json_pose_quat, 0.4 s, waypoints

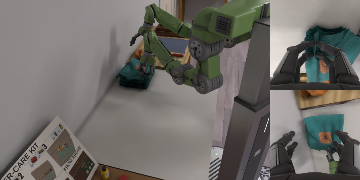R 679 133 205, 22 22 -95, -81 -50 -30, 110, tips 18 -63 147, 18 63 147, -18 62 147, -18 -63 147. L 536 204 84, 12 10 -99, 77 62 16, 0, tips 18 8 143, 18 -7 143, -18 -9 143, -18 7 143. Base. Camera -579 984 916, 70 -43 -57, -56 -83 -5
{"right": {"position": [0.679, 0.133, 0.205], "rotation": [0.150, -0.865, 0.476, -0.046], "gripper": 0.110, "thumb": [0.018, -0.063, 0.147], "index": [0.018, 0.063, 0.147], "middle": [-0.018, 0.062, 0.147], "ring": [-0.018, -0.063, 0.147]}, "left": {"position": [0.536, 0.204, 0.084], "rotation": [0.036, 0.430, 0.899, 0.070], "gripper": 0.000, "thumb": [0.018, 0.008, 0.143], "index": [0.018, -0.007, 0.143], "middle": [-0.018, -0.009, 0.143], "ring": [-0.018, 0.007, 0.143]}, "base": [0.000, 0.000, 0.000]}

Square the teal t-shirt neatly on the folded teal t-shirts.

{"right": {"position": [0.679, 0.132, 0.205], "middle": [-0.018, 0.063, 0.147]}, "left": {"position": [0.532, 0.200, 0.085], "thumb": [0.018, -0.018, 0.126], "index": [0.018, 0.029, 0.116], "middle": [-0.018, 0.029, 0.115], "ring": [-0.018, -0.030, 0.115]}, "base": [0.000, 0.000, -0.001]}
